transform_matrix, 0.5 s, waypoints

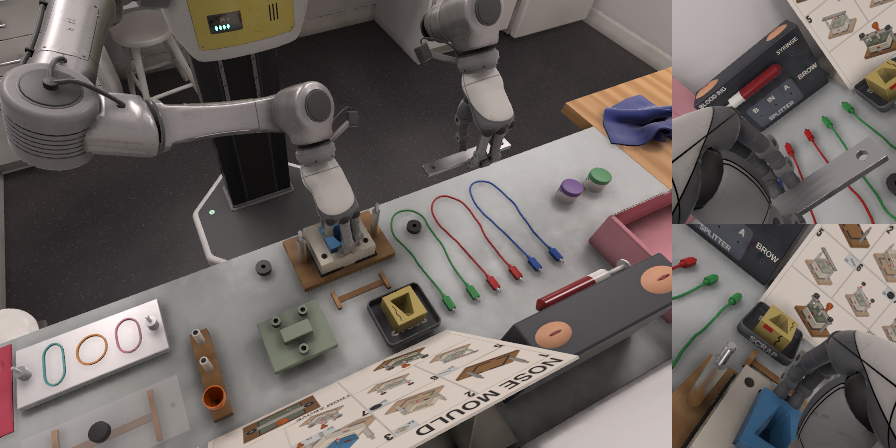R 590 4 66, 2 -2 -100, 100 1 2, 51, tips 13 17 134, 26 84 135, 7 84 136, -12 47 60. L 589 264 159, 0 0 -100, -100 0 0, 19, tips 16 -32 133, 26 -67 135, 7 -67 135, -11 -47 60. Base. Camera 1002 -201 716, -53 26 -81, 42 91 1
right matrix: -0.005 1.000 0.016 0.590 1.000 0.005 -0.019 0.004 -0.019 0.016 -1.000 0.066; gripper: 0.051; thumb: 0.013 0.017 0.134; index: 0.026 0.084 0.135; middle: 0.007 0.084 0.136; ring: -0.012 0.047 0.060
left matrix: 0.000 -1.000 -0.002 0.589 -1.000 0.000 -0.001 0.264 0.001 0.002 -1.000 0.159; gripper: 0.019; thumb: 0.016 -0.032 0.133; index: 0.026 -0.067 0.135; middle: 0.007 -0.067 0.135; ring: -0.011 -0.047 0.060
base: 0.000 0.000 0.000

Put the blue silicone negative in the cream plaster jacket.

right matrix: -0.014 1.000 0.015 0.590 1.000 0.014 -0.020 0.004 -0.020 0.015 -1.000 0.066; gripper: 0.055; thumb: 0.013 0.014 0.134; index: 0.026 0.086 0.135; middle: 0.007 0.086 0.136
left matrix: 0.000 -1.000 -0.002 0.589 -1.000 0.000 0.001 0.264 -0.001 0.002 -1.000 0.160; gripper: 0.004; thumb: 0.012 -0.045 0.130; index: 0.025 -0.061 0.133; middle: 0.006 -0.061 0.133; ring: -0.011 -0.046 0.060
